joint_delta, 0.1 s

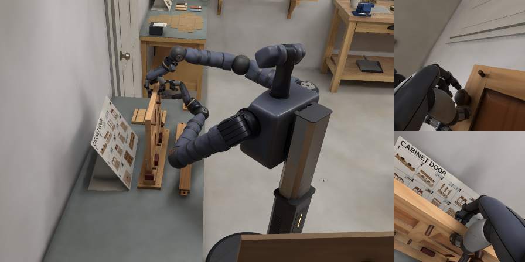R joints 97 -9 -78 53 79 -67 17, 606 193 359, 0 1 -100, 68 73 0, 18, tips 15 28 124, 24 61 125, 6 61 125, -10 43 56, -22 41 51. L joints 43 16 -62 96 -75 -77 36, 633 112 345, 70 71 8, -41 49 -77, 24, tips 15 -19 125, 15 -73 125, 6 -43 71, -10 -40 62, -21 -40 56. Torso joints 720. Base. Camera -714 1173 1268, 59 -57 -56, -67 -74 5

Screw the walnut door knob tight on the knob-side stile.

R500501500501500500501485t501512497i499495498m500494497r500499500l500500500 L502434507375359396797499t500500500i500501500m500500502r500500502l500500502 B500500500
